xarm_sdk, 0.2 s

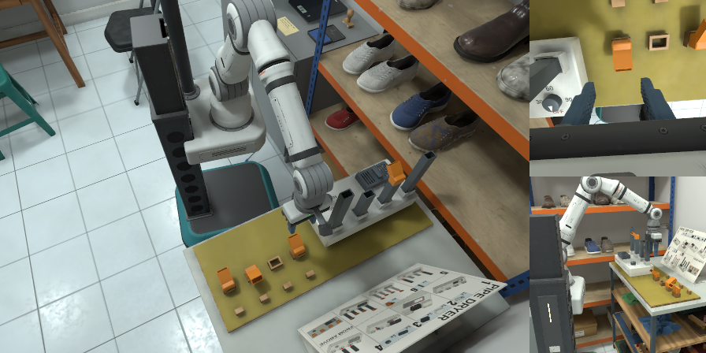R 145 -532 180, 0 0 -100, -98 -21 0, 54. Base. Camera -71 -888 1044, 15 51 -84, 97 -26 2
arm.set_servo_cartesian([144.8, -531.7, 179.8, -179.7, 0.1, -77.9])
arm.set_gripper_position(415)
base.move(0.0, 0.0, 0.0)

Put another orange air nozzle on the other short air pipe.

arm.set_servo_cartesian([140.5, -547.7, 140.2, -179.9, -0.2, -77.9])
